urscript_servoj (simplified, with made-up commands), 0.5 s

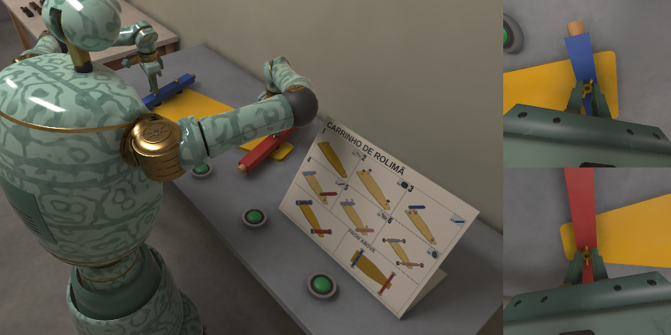R joints 109 33 -109 84 -109 91 -167, 571 -195 882, -1 0 -100, -17 99 0, 16. L joints 84 58 -75 104 -136 113 165, 500 306 881, 0 0 -100, 39 92 0, 16. Torso joints 252. Base. Camera -288 -768 1648, 59 46 -67, 62 -79 1
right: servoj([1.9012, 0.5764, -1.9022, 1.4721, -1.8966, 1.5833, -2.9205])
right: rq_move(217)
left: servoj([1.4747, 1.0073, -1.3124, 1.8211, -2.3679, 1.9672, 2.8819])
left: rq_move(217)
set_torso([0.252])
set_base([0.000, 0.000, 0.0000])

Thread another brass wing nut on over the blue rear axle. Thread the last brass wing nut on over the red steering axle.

right: servoj([1.8853, 0.5762, -1.9041, 1.4734, -1.9034, 1.5661, -2.9093])
right: rq_move(255)
left: servoj([1.4542, 1.0078, -1.3116, 1.8212, -2.3724, 1.9468, 2.8917])
left: rq_move(255)
set_base([0.000, 0.000, 0.0001])
